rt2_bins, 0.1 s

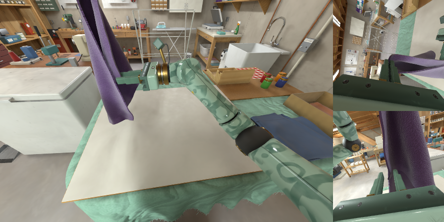R 536 145 1131, 1 99 -10, 100 -1 1, 27. L 574 196 1388, 87 -22 -43, -44 0 -90, 4. Base. Head 0 42. Camera 183 0 1301, 74 0 -67, 0 -100 0

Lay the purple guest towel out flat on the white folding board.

0 128 128 128 128 128 128 216 128 128 128 128 128 128 255 128 128 128 128 128
